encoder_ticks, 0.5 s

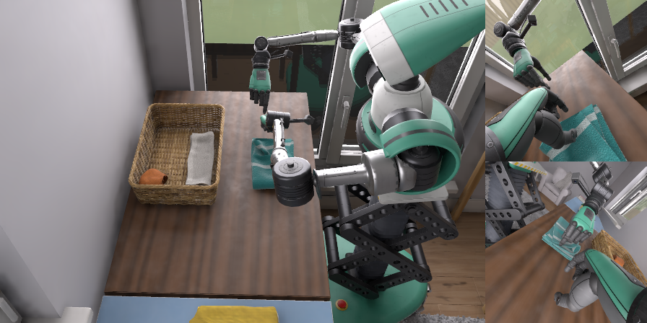R joints 12 74 -12 94 119 -81 -89, 395 -356 62, -1 14 -99, 0 99 14, 29, tips 15 17 124, 15 77 126, 6 44 74, -10 40 66, -21 39 60. L joints 89 8 -103 97 73 -35 9, 355 -207 47, 0 -9 -100, -7 99 -9, 23, tips 15 -20 124, 15 -73 125, 6 -44 75, -10 -40 66, -22 -39 59. Torso joints 227. Base. Camera 447 965 1141, 2 -69 -72, -100 -2 0
2190,2895,1914,3122,3406,1124,1039,29,15,17,124,15,77,126,6,44,74,-10,40,66,-21,39,60,3062,2143,876,3153,2884,1649,2148,23,15,-20,124,15,-73,125,6,-44,75,-10,-40,66,-22,-39,59,227,0,0,2048

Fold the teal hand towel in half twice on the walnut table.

2190,2895,1914,3121,3406,1124,1039,29,15,17,124,15,77,126,6,43,74,-10,40,66,-21,39,60,3114,2026,878,3069,2918,1452,2276,8,16,-28,122,16,-65,124,7,-44,72,-10,-40,65,-21,-39,58,227,0,0,2048
